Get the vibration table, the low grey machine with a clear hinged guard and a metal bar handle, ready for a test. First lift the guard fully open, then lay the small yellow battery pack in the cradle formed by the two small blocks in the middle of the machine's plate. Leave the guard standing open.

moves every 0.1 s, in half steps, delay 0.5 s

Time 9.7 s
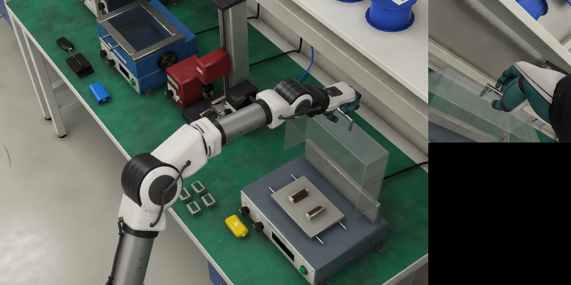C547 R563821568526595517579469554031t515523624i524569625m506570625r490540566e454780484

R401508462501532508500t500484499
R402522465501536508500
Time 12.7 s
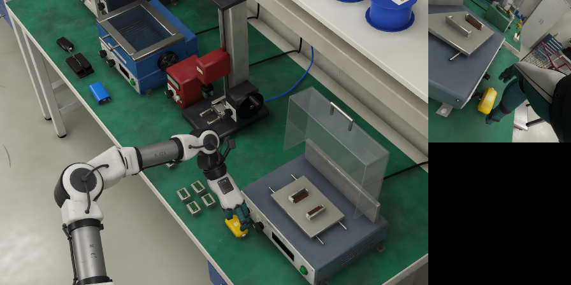C547 R492905554500600500553500415094t515492624i524601625m506601625r490540566e401829520

R501556498t500506500i500495500m500495500
R501530498t500505500i500495500m500495500
Rt500506500i500495500m500495500
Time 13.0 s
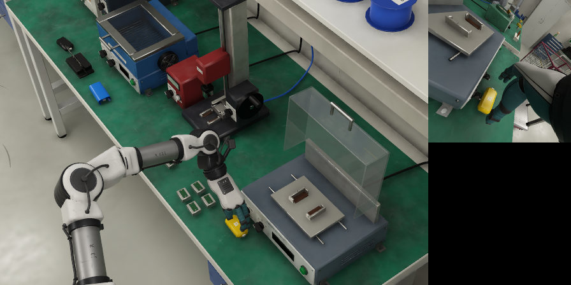C547 R492905554500600500553500415094t515492624i524601625m506601625r490540566e401829520

R500496497t500506500i500499500m500495500
Rt500506500m500495500
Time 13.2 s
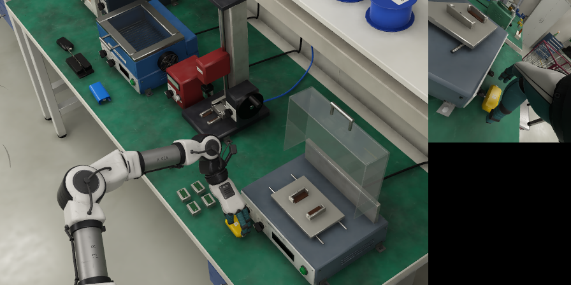C547 R493913555500600500552500415088t515495624i524597625m506599625r490540566e401833522

Rt500501500m500499500
R497494495t500506500i500496500m500497500
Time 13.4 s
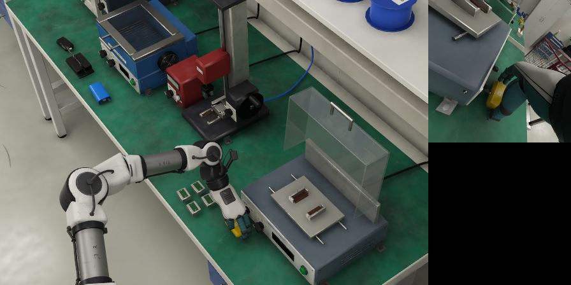C547 R493919555500600500552500415082t515499624i524595625m506596625r490540566e402837523

R480486483t500511501i500493501m500495500r500500497
R463482472t500516500i500491500m500492499
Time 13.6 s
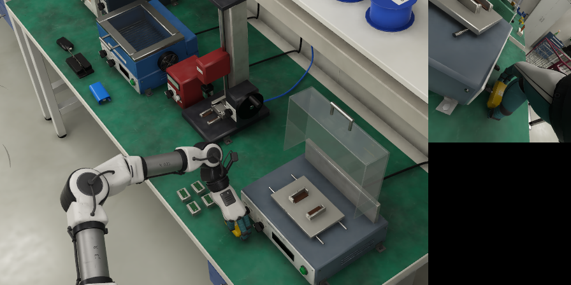C547 R493919555500600500552500415075t515502624i524592625m506592625r490540566e402838523

R459492471r500500497
R468508476t500511500i499494500m500494500
R482508485t500504500i500498500m500498500r500500501
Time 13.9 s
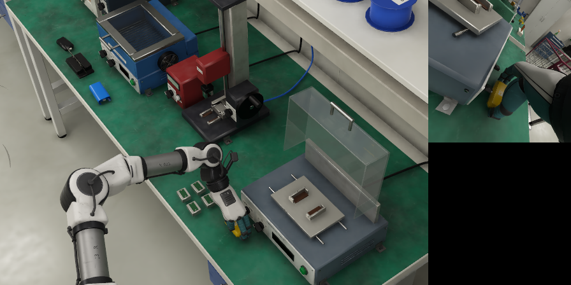C547 R493919555500600500552500415074t516503624i524593625m506592625r490540566e402837523

Rt500499500i500502500m500502500
Rt500497500i500504500m500504500
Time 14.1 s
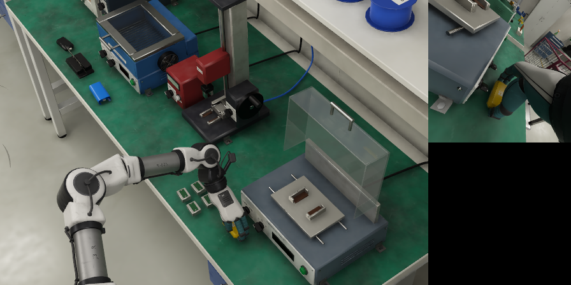C547 R490918553500600500552500415072t516504624i524591626m506591625r490540564e400836522

Rt500495500i500506500m500506500
Rt500492500i500506500m500506500r500500501
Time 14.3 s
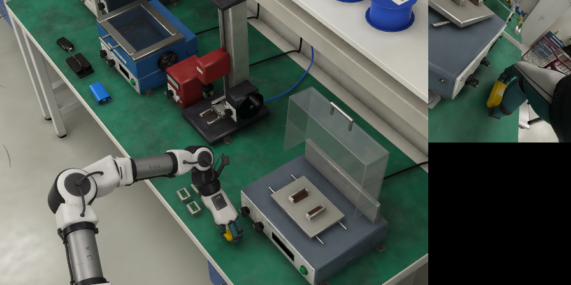C547 R486918550500600500552500415071t515504625i524590625m506591625r490540562e396834520

Rt500494500i500503500m500503500r500500502
Rt500497500
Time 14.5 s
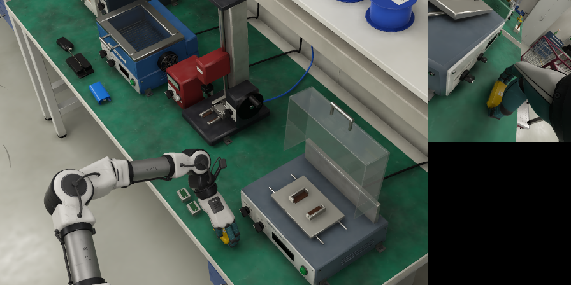C547 R484919549500600500552500415072t515504624i524591625m506591625r490540563e394834520

R498492499
R498472499500496500500
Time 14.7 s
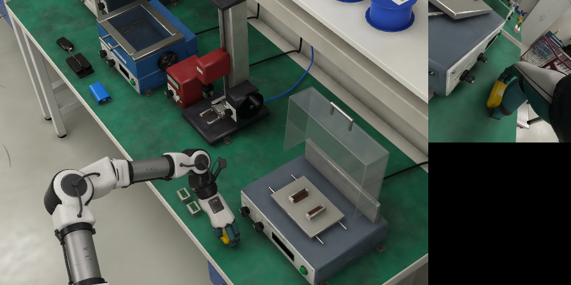C547 R484919549500600500552500415077t515502624i524594625m506594625r490540564e394834520

R500454497500488500500
R500458497500470500500
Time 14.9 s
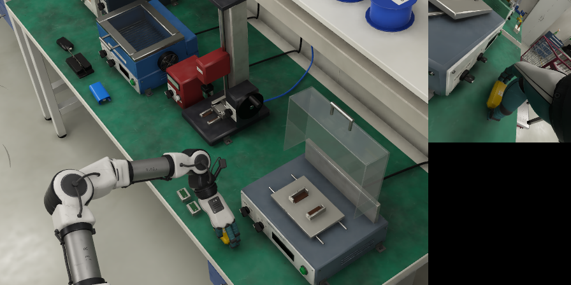C547 R484919549500600500552500415086t515497624i524598625m506598625r490540564e394834520

R500472497500454500500
R500482497500446500500e465470473
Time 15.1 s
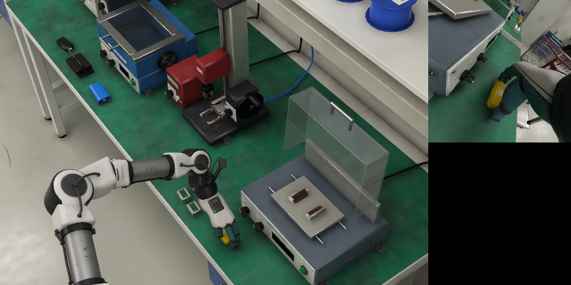C547 R484919549500600500552500415088t515495624i524598625m506598625r490540565e394834520

R500488497501446498500e469468474
R498490499501446498500
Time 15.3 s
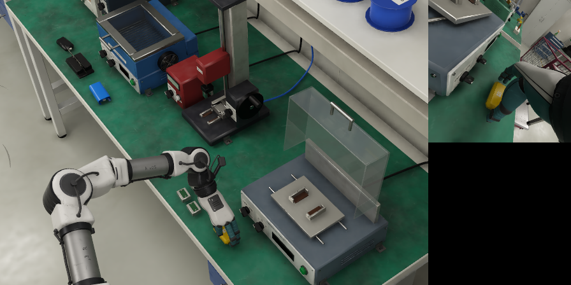C547 R484916549500600500554500416088t515495624i524598625m506598625r490540566e393833519

R498490499501448498500
R500490497501446498500
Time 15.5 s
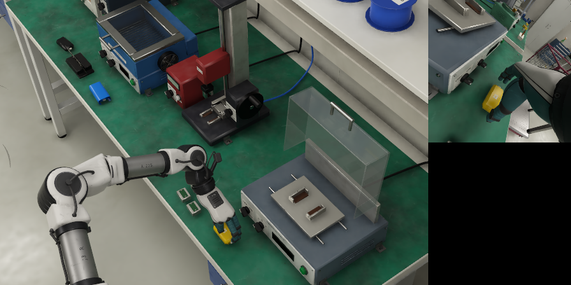C547 R484912549500600500565500424088t515495624i524598625m506598625r490540566e391829517

R498490496500448500500
R498492496500448500500
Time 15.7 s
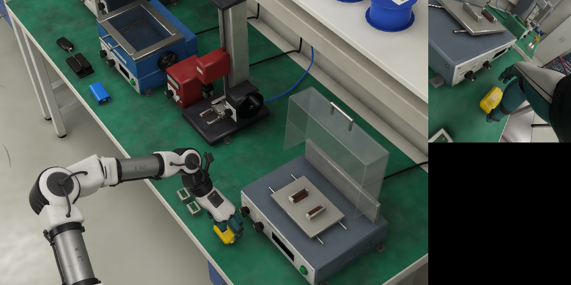C547 R485911549499600500579500439088t515495624i524598625m506598625r490540566e388825514

R500492497501448498500
R500492497501446498500
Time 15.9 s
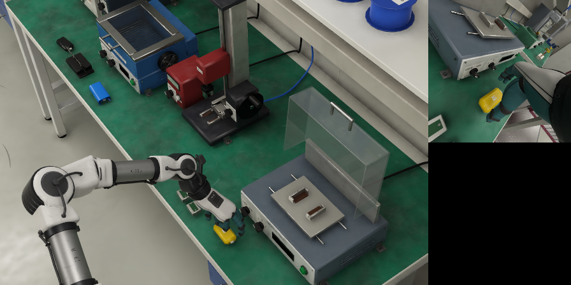C547 R485910549499600500590500456088t515495624i524598625m506598625r490540566e386821511

R500492497500446500500t500506500i500493500m500494500
R500492497502446501500t500512500i500487500m500488500
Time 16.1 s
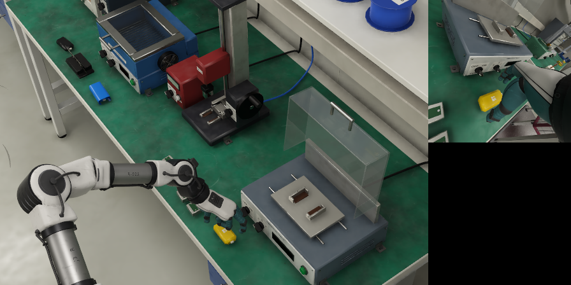C547 R485909549500600500597500475088t515495624i524598625m506598625r490540566e385815508

R500492497502448501500t500512500i500488500m500488500
R500492497502456501500t500510500i500495500m500490500
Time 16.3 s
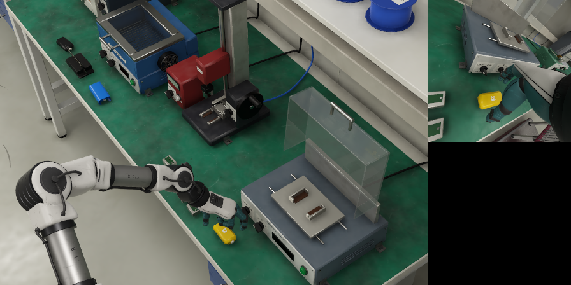C547 R484909549500600500600500494088t515495624i524598625m506598625r490540566e387808505

R500494497502466501500t500504500i500496500
R500496497502482501500t500504500
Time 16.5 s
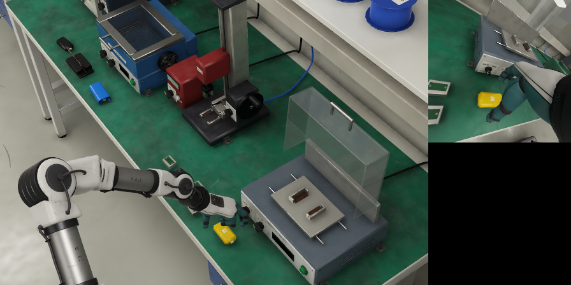C547 R484909549500600500599500514087t515495624i524598625m506598625r490540566e391801502

Rt500503500i500496500
R500496497500500500500t500502500i500499500
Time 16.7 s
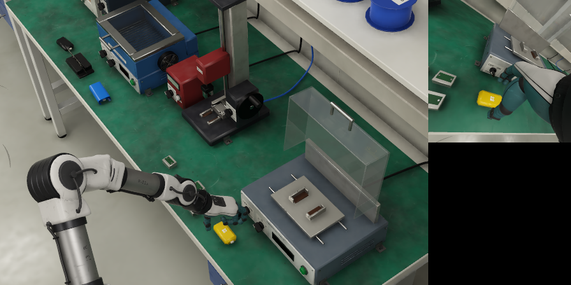C547 R484908549500600500594500534071t515503625i524588625m506590625r490540566e399793498

Rt500504500i500497500m500497500
R500500497t499500500i500501500m501500500
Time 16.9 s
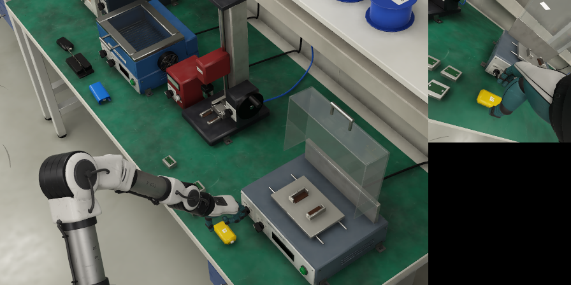C547 R484908549500600500588500548061t515509625i524585625m506584625r490540566e408787495

R497520497500498500500t500499500i500501500
R495542496500496500500t500504500i500495500m500495500
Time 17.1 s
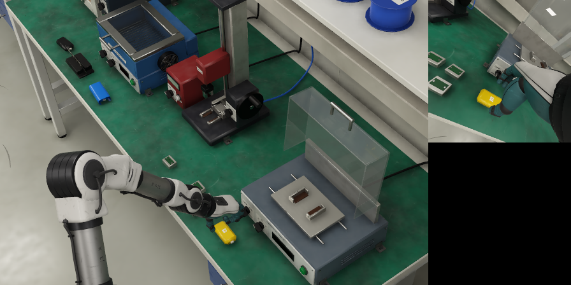C547 R484908549500600500585500552057t515510625i524583625m506583625r490540566e413784493

R498548496i500495500m500495500
R500542497i500495500m500495500
R500524497t500504500i500495500m500495500
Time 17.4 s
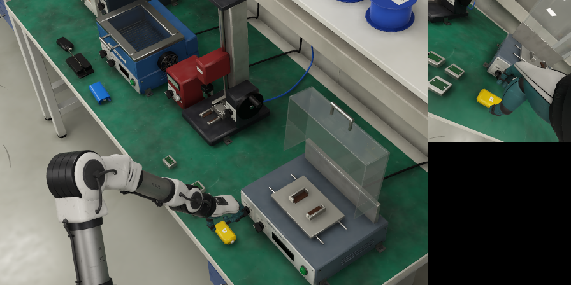C547 R484908549500600500585500552055t515512625i524582625m506582625r490540566e413784493

Rt500504500i500495500m500495500
Rt500504500i500495500m500495500
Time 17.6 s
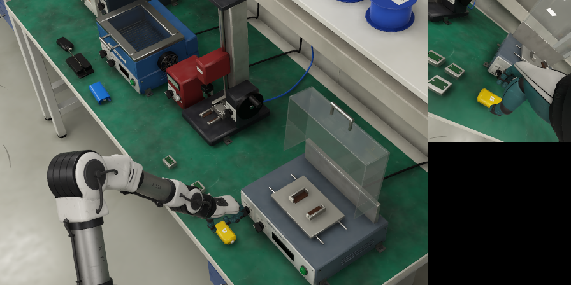C547 R484910549500600500585500553055t515512625i524582625m507582625r490540566e413785494

R498496499500498500500t500504500i500495500m500495500
Rt500501500i500499500m500499500
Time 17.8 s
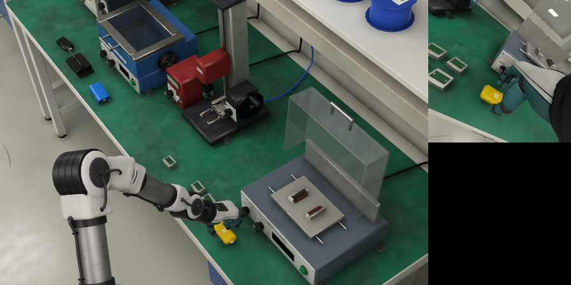C547 R484915549500600500584500554048t515515625i524578625m506578625r490540566e415788497

Rt500508499i499497500m500497499r500500499
Rt501515497i499495499m499494498r500500497
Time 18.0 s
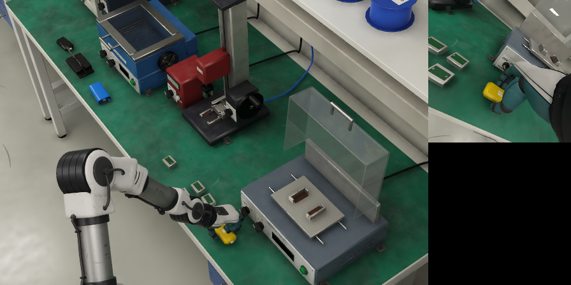C547 R484919549500600500584500554044t515517625i524576625m507576625r490540566e416790499

R500492497t501519496i499492498m499492497
R500468497t501517496r500500497
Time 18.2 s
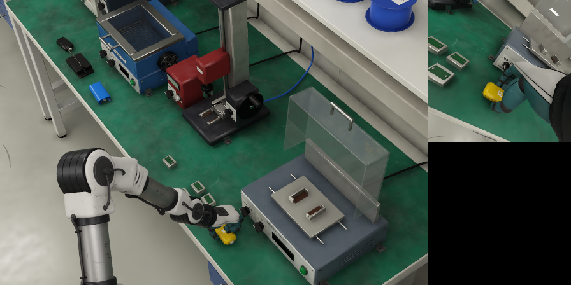C547 R484919549500600500584500554039t515519625i524573625m507573626r490540566e416790499

R500440497t501518496i499490498m500490497r500500497
R504414498
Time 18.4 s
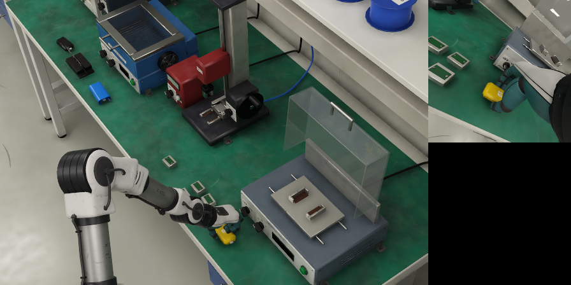C547 R484919549500600500584500555038t515519625i524572626m507572626r490540565e416790499

R510400498r500501497
R521398499r500501497
R536406501
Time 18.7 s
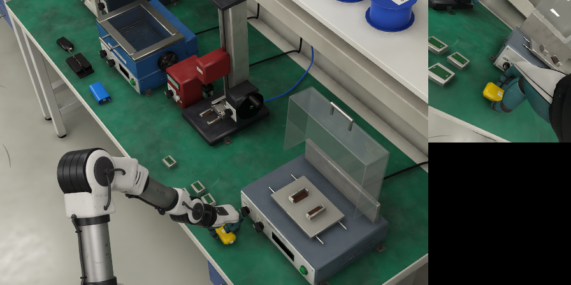C547 R484919549500600500584500555036t515521624i523572626m506572625r490540563e416790499

R557414503r500501498
R573430503
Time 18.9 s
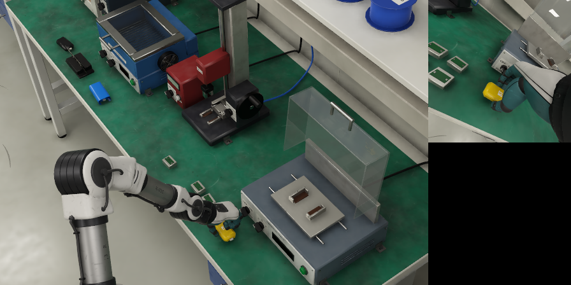C547 R484913549500600500584500555036t515521624i523572625m506572625r490540562e415786495

R587446505501498498500
R594462506r500501499
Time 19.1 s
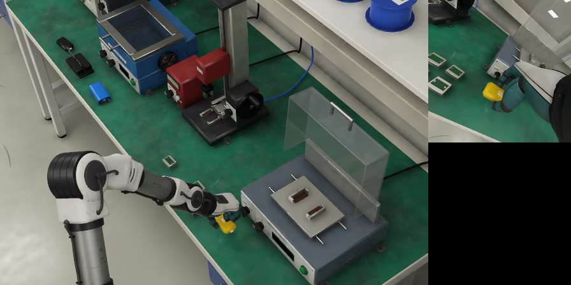C547 R485903549500600500584500554036t515521624i523572625m506571625r490541560e414781489

R597476505
R599484507502498501500
